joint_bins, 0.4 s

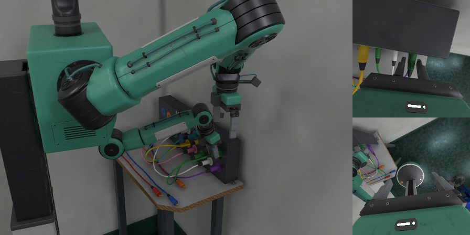R joints 124 26 -128 117 -69 59 -106, 489 -109 1220, 0 0 -100, 0 -100 0, 110. L joints 12 -2 -10 98 -7 -92 22, 590 181 939, 32 7 -95, 21 -98 0, 30. Torso joints 858. Base. Camera 20 -1059 1738, 28 86 -42, 95 -31 0

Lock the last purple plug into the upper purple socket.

128 128 128 128 128 128 128 255 129 127 127 134 127 121 128 70 128 128 128 128
